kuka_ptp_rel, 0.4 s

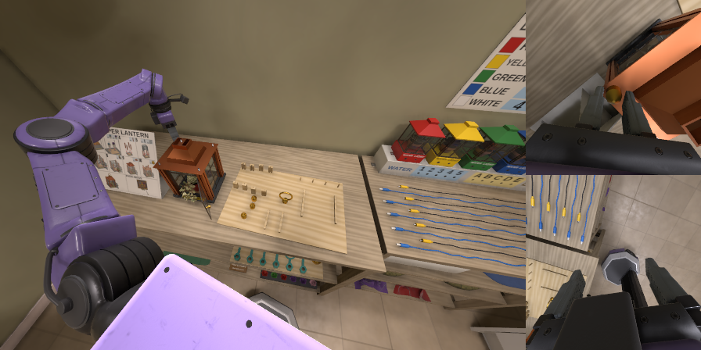R joints 167 17 -22 85 17 -91 48, 462 -479 400, 0 0 -100, -71 -71 0, 94. L joints 132 67 34 59 80 101 -82, 495 628 234, 0 0 -100, -56 -83 0, 30. Torso joints 842. Base. Head 26 50. Camera 119 34 693, 58 28 -77, 44 -90 0

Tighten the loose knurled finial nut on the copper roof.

R: PTP_REL {A1 0.07, A2 -0.05, A3 0.00, A4 0.08, A5 0.00, A6 0.02, A7 0.02}
L: PTP_REL {A1 -0.95, A2 0.22, A3 1.64, A4 -0.42, A5 -1.02, A6 0.85, A7 50.28}
